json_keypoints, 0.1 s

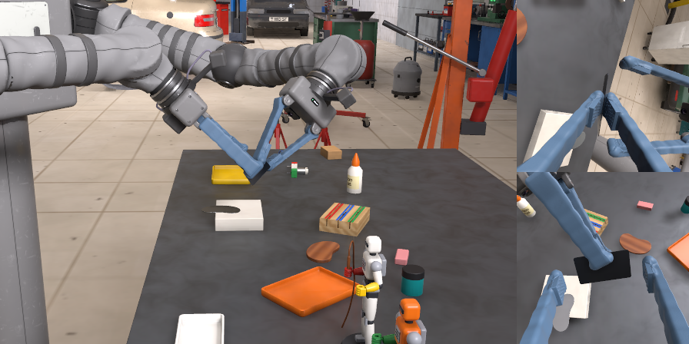R 604 65 1004, 50 50 -71, 71 -71 0, 104. L 627 91 995, -23 -71 -66, -50 -50 71, 0. Camera 1186 -818 1286, -51 81 -28, 85 53 1
{"right": {"points": [544.3, 4.9, 1089.1, 559.9, 109.0, 1004.5, 647.8, 21.5, 1004.0]}, "left": {"points": [654.7, 176.1, 1074.9, 621.9, 85.7, 1002.5, 631.8, 95.7, 988.3]}}

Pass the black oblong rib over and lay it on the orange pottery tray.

{"right": {"points": [553.6, 15.4, 1074.3, 574.3, 115.1, 989.6, 653.0, 35.3, 989.2]}, "left": {"points": [654.7, 176.6, 1075.0, 621.9, 86.1, 1002.7, 631.9, 96.1, 988.4]}}
